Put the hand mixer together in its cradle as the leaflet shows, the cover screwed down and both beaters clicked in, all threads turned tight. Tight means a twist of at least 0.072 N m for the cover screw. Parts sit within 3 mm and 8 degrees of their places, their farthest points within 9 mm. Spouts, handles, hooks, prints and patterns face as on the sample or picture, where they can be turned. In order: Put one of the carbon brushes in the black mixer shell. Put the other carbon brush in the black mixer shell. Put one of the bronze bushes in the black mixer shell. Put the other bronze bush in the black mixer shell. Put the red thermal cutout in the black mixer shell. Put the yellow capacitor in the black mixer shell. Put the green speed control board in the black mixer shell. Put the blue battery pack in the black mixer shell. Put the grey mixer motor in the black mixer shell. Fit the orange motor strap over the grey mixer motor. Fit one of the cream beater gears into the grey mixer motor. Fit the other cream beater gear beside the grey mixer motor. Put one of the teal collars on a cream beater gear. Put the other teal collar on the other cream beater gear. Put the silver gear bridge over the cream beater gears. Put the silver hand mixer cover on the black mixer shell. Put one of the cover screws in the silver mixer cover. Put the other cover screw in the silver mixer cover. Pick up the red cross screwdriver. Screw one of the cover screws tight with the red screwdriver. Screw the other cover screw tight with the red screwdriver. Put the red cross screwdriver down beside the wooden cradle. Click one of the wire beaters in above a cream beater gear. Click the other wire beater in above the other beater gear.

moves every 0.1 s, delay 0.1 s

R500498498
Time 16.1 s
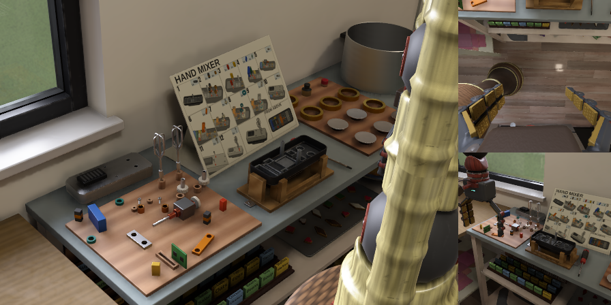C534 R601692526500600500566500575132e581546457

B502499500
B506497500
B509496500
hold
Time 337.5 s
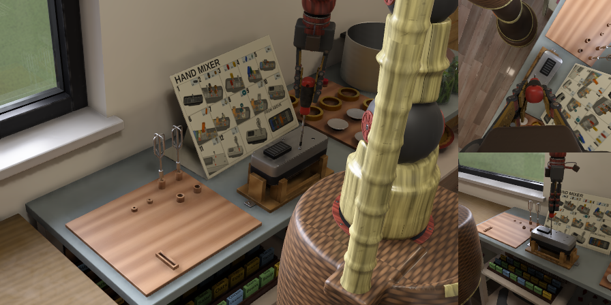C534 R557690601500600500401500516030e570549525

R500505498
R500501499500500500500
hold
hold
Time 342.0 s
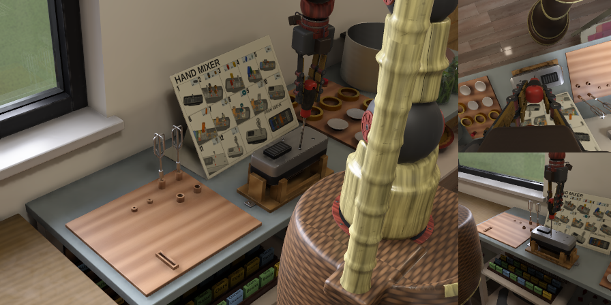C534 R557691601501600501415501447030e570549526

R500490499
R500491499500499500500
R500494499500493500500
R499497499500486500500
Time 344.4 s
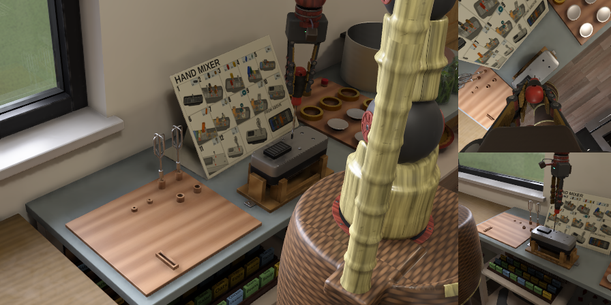C534 R552688607499600500597501525030e568550528

R497498502500450499500
R497499502500451500500
R497498502501452500500
R498498502501452500500
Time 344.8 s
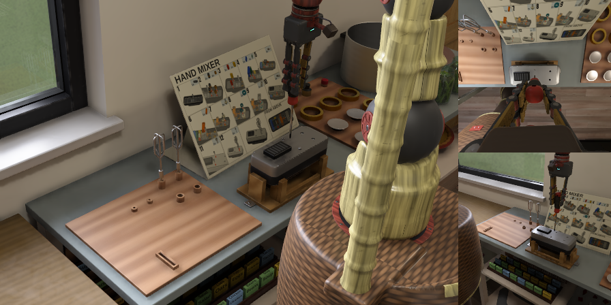C534 R550688608499600499555501584030e567551529

R498498501501453500500
R498499501500454500500
R497499502500455500500
R497499502500457500500
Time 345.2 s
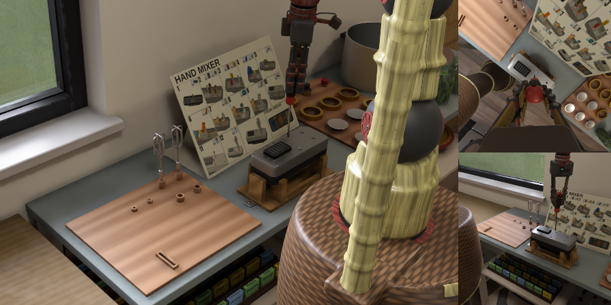C534 R549688609500600500488500599030e566551531

R498499501501459500500
R498498501501461500500
R498498500501463500500
R498498501500465500500
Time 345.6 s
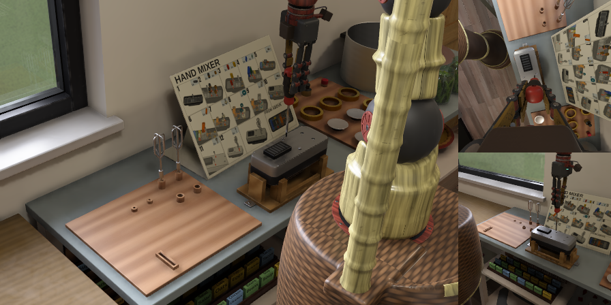C534 R548688610500600500439500579030e566552531

R498499500500467500500
R498499501500470500500
R498499500500473500500
R499498500500476500500
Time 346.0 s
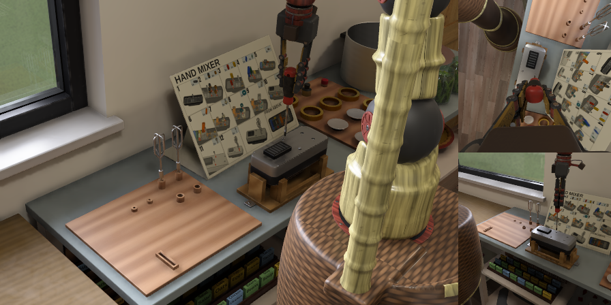C534 R547689611500600500407500536030e565552532

R499498499501479500500
R499498499501483501500
R499498498500490500500
hold
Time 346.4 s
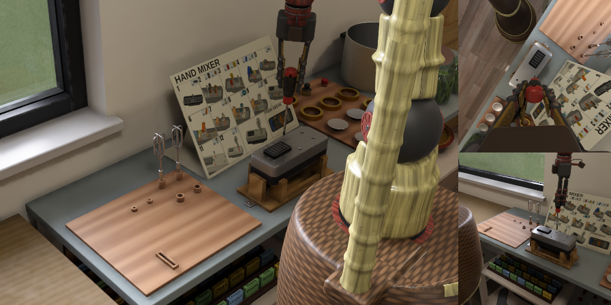C534 R547689612499600500400499508030e565552532

R500499499500500500500
hold
hold
hold
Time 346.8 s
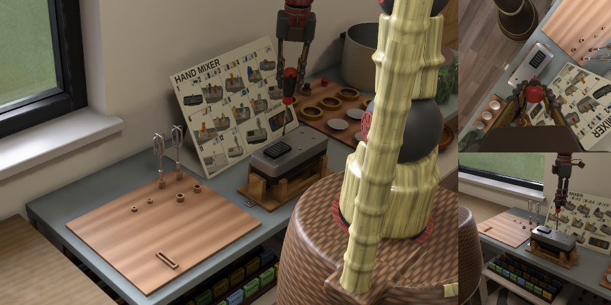C534 R547689612500600500400500507030e565553532

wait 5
R500498497
R500500496
R500502497
R501503498
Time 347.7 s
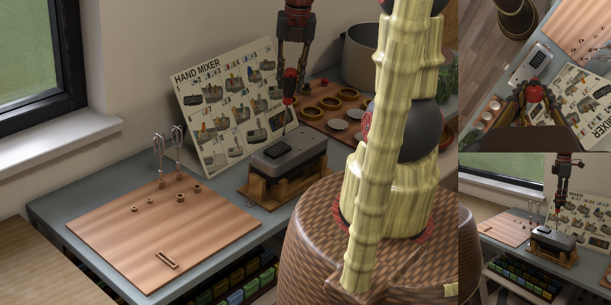C534 R547689611500600500400500508030e565553532

R500503499
R500503499
R500501498
R500501498500502500500
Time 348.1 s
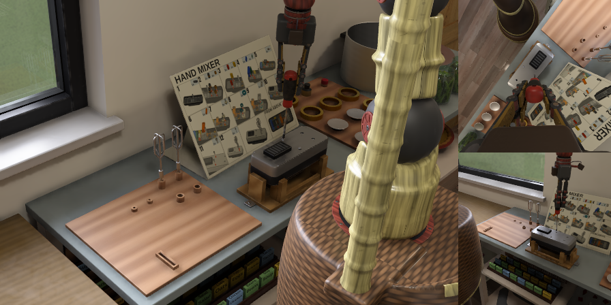C534 R547691612500600500400500507030e565553533

R500501498500512500500
R500501498500524500500
R501501498500539500500
R501501498500552500500
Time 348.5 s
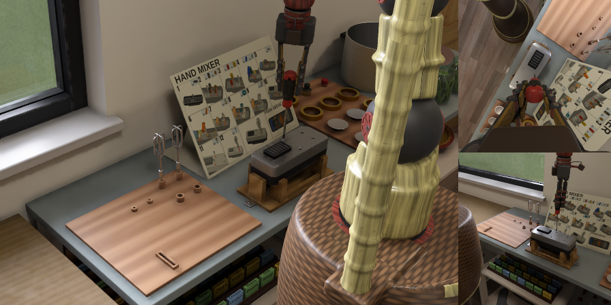C534 R547691612500600500405500532030e565554533

R501501498500557500500
R501501497500558500500
R501501497500558500500
R501501497500558500500
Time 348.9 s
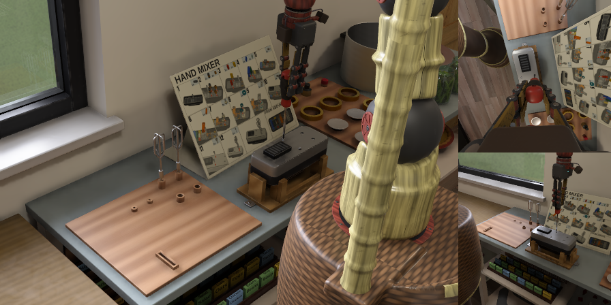C534 R547691611500600500460500592030e565553533

R501501498500558500500
R500501498500558500500
R500501497500559500500
R500501497500559500500
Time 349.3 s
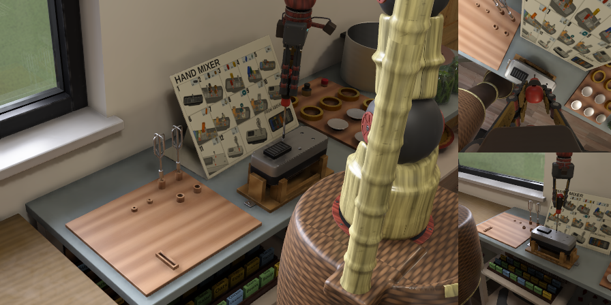C534 R547691611500600500543500590030e565553533

R501501497500558500500
R501500497500558500500
R500500497500558500500
R500500497499558500500
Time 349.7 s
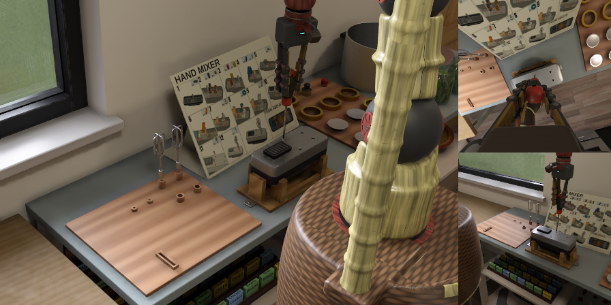C534 R547691611499600501596500526030e565553533

R500500498499558500500
R500500498499558500500
R500500497500558500500
R500500497500558500500
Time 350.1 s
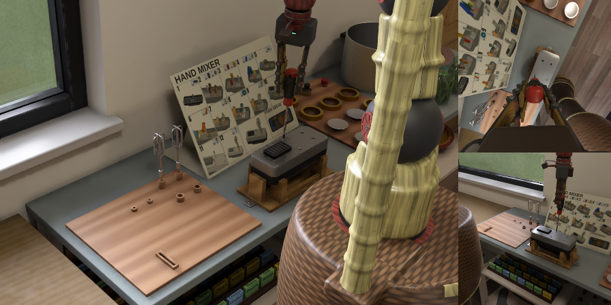C534 R547691611500600500583500444030e565553533

R500500497500558500500
R500500498499556500500
R500500498499546500500
R500499498499533500500
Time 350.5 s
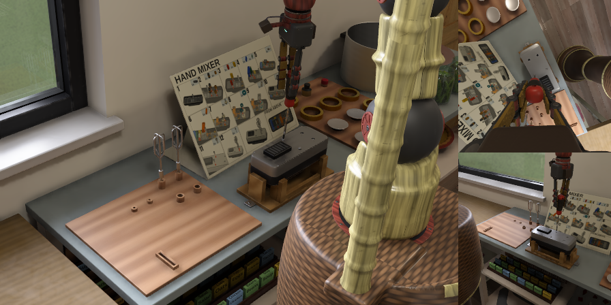C534 R547691611500600500516500401030e565553533

R500495497500518500500
R500491497500507500500
R500491498
R500495499500498500500
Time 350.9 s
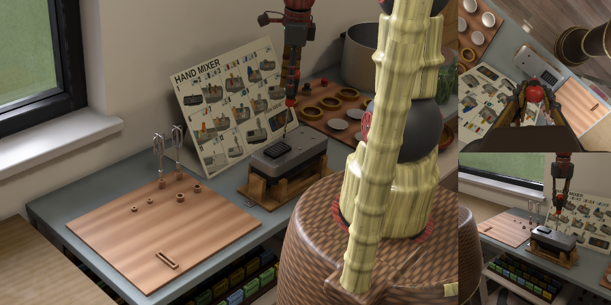C534 R547689611500600500492500400030e565552532

R500498499500488500500
R500498499500475500500
R500498498500461500500
R501498497500449500500
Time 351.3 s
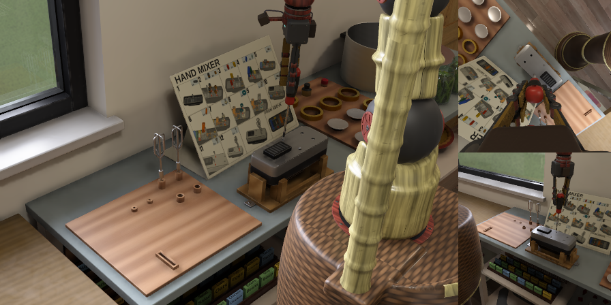C534 R547689611500600500519500402030e565552532

R501498498500444500500
R501498498500443500500
R500498498501443500500
R500498498501443500500
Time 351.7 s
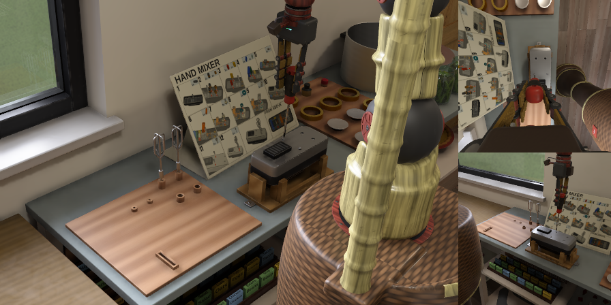C534 R547689611500600500585500447030e565552532

R501498499500443500500
R501498499500443500500
R500498499500442500500
R500498499501442500500
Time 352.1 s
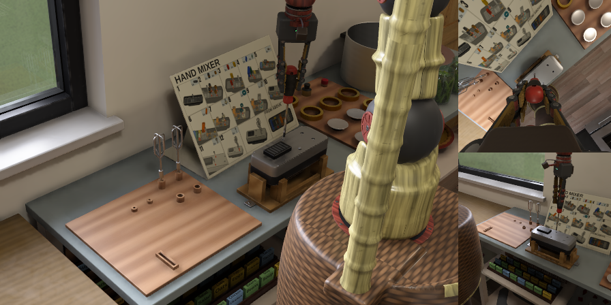C534 R547689611499600500596501529030e565552532

R500498499501443500500
R501498498501443500500
R501498498500443499500
R500498499500443499500
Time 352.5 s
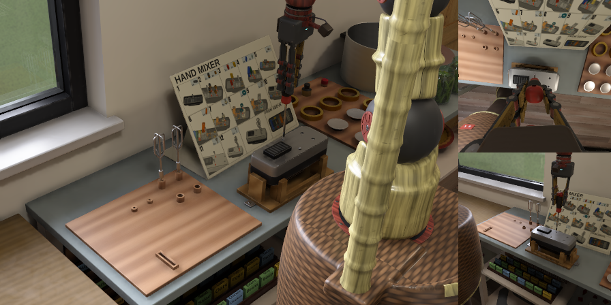C534 R547689611499600500541500591030e565552532

R499498499501442500500
R500498499501442500500
R500497498500443500500
R500497499500443500500
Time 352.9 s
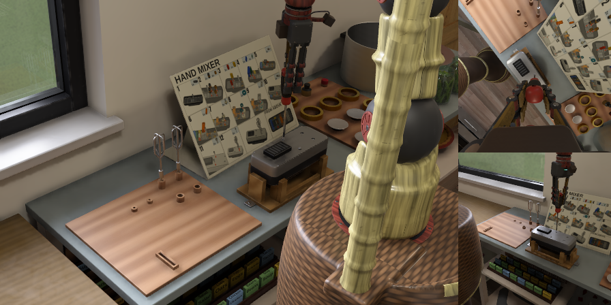C534 R547689611500600500467500595030e565552532

R499498499500443500500
R500499498500445500500
R500498498501454500500
R500499498501467500500
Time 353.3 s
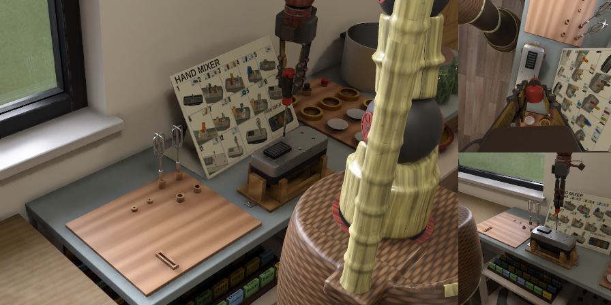C534 R547689611500600500405500531030e565552532

R500503498500482500500
R500507498
R500505499
hold
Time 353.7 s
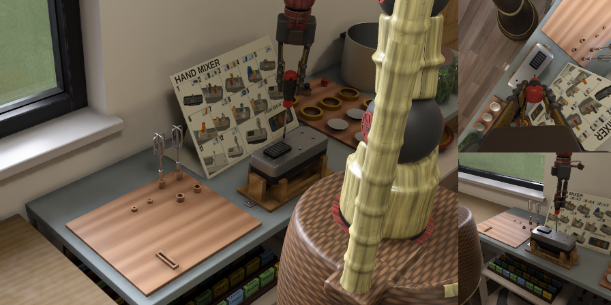C534 R547691611500600500400500508030e565553533

hold
R500500498500512500500
R500500498500526500500
R500500498500541500500
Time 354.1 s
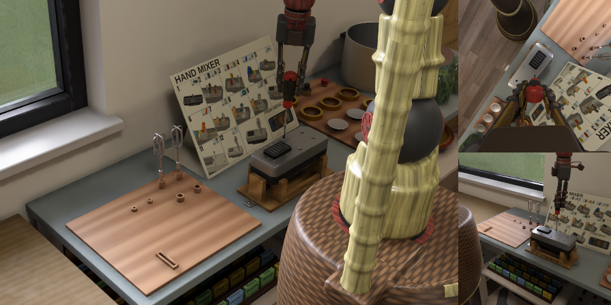C534 R547691611500600500402500520030e565554534

R501500498500552500500
R501500498500557500500
R501500498500558500500
R501500497500558500500
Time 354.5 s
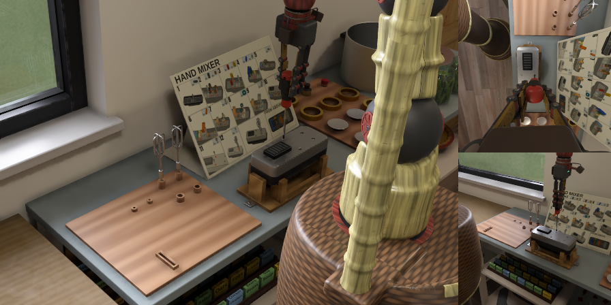C534 R547691611500600500434500575030e565554534

R501500497500559500500
R501500497500559500500
R501500497500558500500
R501500497500558500500
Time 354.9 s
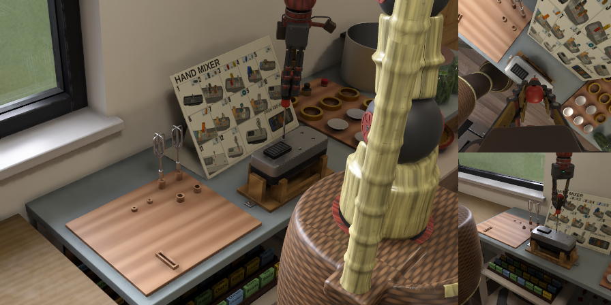C534 R547691611499600500524500597030e565553533

R501500498499559500500
R500500498499559500500
R500500497499558500500
R500500497499558500500
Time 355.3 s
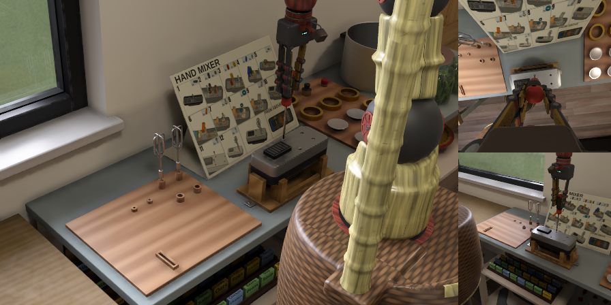C534 R547691611499600500589501546030e565553533

R500500497499559500500
R500500497499559500500
R500500497499558500500
R500500497499558500500
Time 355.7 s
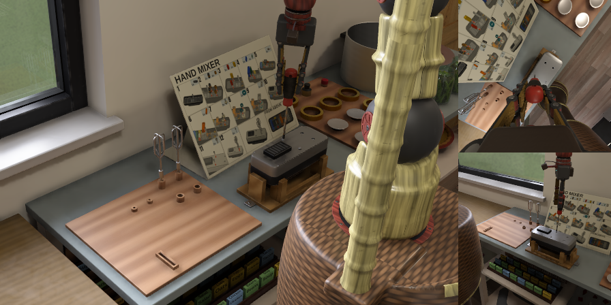C534 R547691611499600501593501463030e565553533

R500500497499559500500
R500500497499559500500
R500500497499556500500
R500500497499546500500
